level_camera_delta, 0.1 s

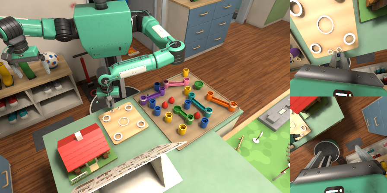R -514 490 641, 0 100 0, -97 0 -23, 110. L -198 728 650, 0 100 0, -99 0 -12, 12. Base. Camera 1561, -1 71 70, 100 1 0

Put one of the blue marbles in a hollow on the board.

R500500500500500500500 L499508500500500500488 B500500500
